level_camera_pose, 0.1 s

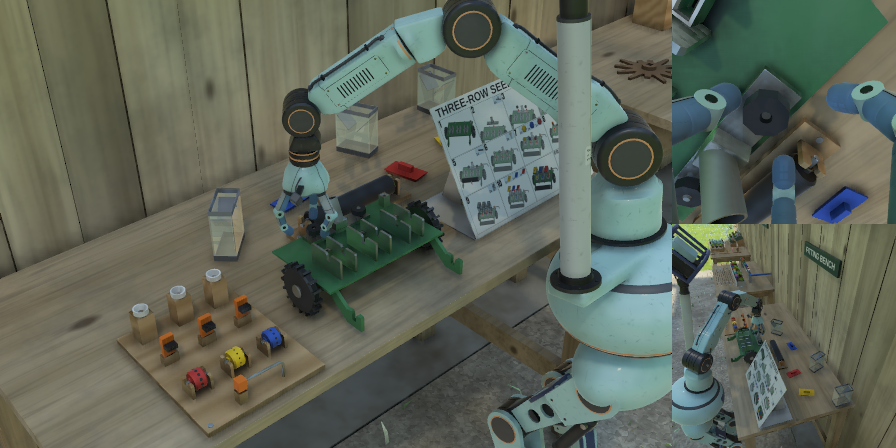R -89 956 1467, 0 100 0, -77 0 64, 64, tips 0 -40 146, 35 20 146, -35 20 146. Base. Camera 1054, -2 55 84, 100 4 0
R478739617500600500423500564064t500500500i500500500m500500500 B500500500

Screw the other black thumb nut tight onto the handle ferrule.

R476739618500600500423500564064i501500500
